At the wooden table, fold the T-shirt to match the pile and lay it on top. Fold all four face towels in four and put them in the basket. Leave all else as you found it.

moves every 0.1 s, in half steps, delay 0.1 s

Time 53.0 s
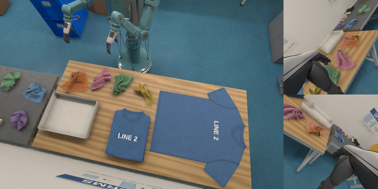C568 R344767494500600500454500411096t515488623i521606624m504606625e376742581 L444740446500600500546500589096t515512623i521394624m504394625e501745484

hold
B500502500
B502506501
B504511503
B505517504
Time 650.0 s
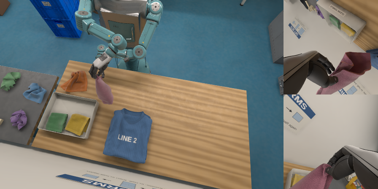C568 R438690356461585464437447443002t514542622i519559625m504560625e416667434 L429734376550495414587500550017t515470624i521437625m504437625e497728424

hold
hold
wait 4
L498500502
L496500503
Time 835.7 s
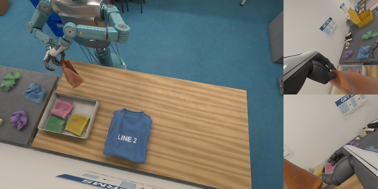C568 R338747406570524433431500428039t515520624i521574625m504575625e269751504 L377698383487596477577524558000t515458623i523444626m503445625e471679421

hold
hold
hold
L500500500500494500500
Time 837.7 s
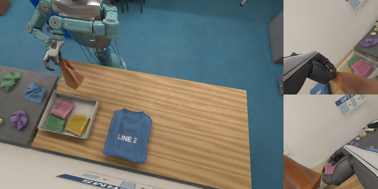C568 R338747406570524433431500428039t515520624i521574625m504575625e269751504 L377697383499598479523520595000t514458623i523445625m503445625e455669421

L498498498502474502500
L498498498502474502500
L500498498502474502500
L500498500502474502500
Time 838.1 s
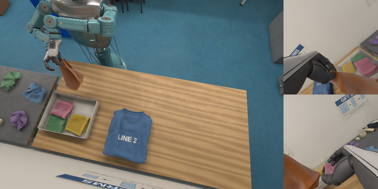C568 R338747406570524433431500428039t515520624i521574625m504575625e269751504 L377697382502598482505518598000t513458623i523445625m503445625e449666422

L500498500502474502500
L500498498502474500500e469488506
L498498498504474499500e470480512
L498498500504474501500e471474516
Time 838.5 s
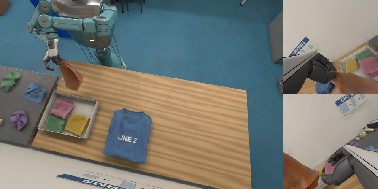C568 R338747406570524433431500428039t515520624i521574625m504575625e269751504 L377696382504599484486516598000t513458623i523446625m503445625e443665422

L500498500502472502500e471474518
L500498498502472502500e469476518
L500498498502474502500
L500498498502474502500e470486514
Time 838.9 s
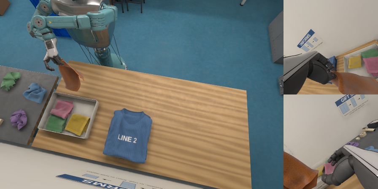C568 R338747406570524433431500428039t515520624i521574625m504575625e269750504 L377696382506599488466513593000t513458623i523446625m503444625e437659426

L500500498502474502500e469486516
L500498498502474502500
L500498498502474500500e466494513
L500498498504474499500
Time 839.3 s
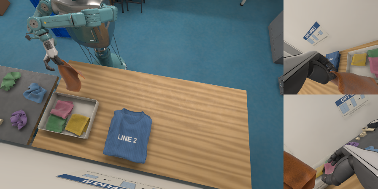C568 R338747406570524433431500428039t515520624i521574625m504575625e269751504 L377696382507599491449511585000t512458623i523446625m503444625e430657429

L500496500502474502500
L500498500502474502500
L500500498502474502500e469520496
L500500498504474501500
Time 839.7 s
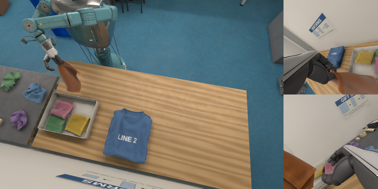C568 R338747406570524433431500428039t515520624i521574625m504575625e269751504 L377695382508600495433509574000t512458623i523446625m503444625e423658430

L500500498504474501500e464504513
L500498500502474500500e460494522
L500496500502474500500e458496525
L500498498502476502500e460500522
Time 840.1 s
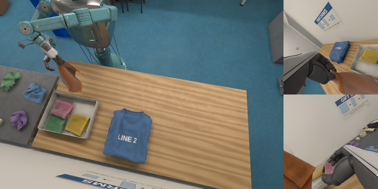C568 R338747406570524433431500428039t515520624i521574625m504575625e269751504 L377695382508600499420507560000t512458623i523447625m503444625e416660432

L500498498502480502500e463502521
L500498498500484500500
L500498500500488500500e476506513
hold
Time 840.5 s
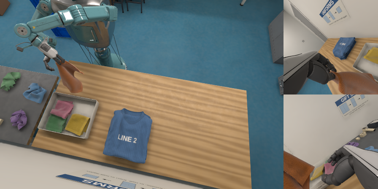C568 R338747406570524433431500428039t515520624i521574625m504575625e269751504 L377695381507600502412505547000t511458623i523447625m503444625e408660436

L500498500
hold
hold
hold
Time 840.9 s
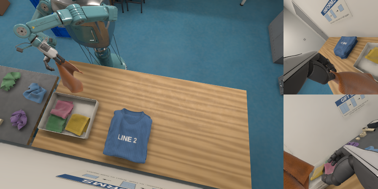C568 R338747406570524433431500428039t515520624i521574625m504575625e269751504 L377695382507600502411505545000t511458623i523447625m503443625e406661437

hold
hold
hold
hold
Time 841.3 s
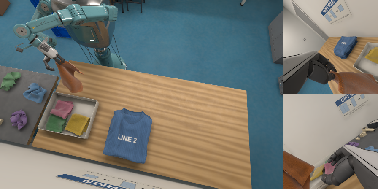C568 R338747406570524433431500428039t515520624i521574625m504575625e269751504 L377695382507600502411505545000t511458623i523447625m503443625e407661437

hold
hold
hold
hold
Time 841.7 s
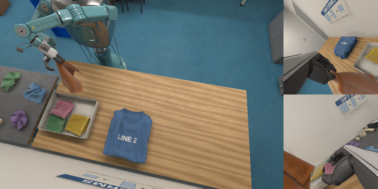C568 R338747406570524433431500428039t515520624i521574625m504575625e269751504 L377695381507600502411505545000t511458623i523447625m503443625e407661437

hold
hold
hold
hold
